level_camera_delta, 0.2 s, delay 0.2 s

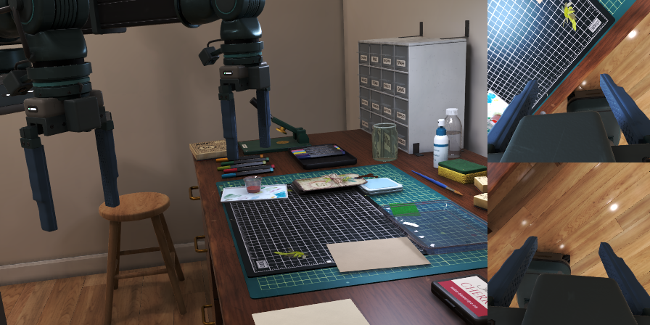R -211 200 615, 0 100 0, -61 0 -80, 80. L -5 200 885, 0 100 0, -61 0 -80, 80. Camera 381, -2 25 97, 100 7 0

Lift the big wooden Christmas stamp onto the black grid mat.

R500548499 L500548500
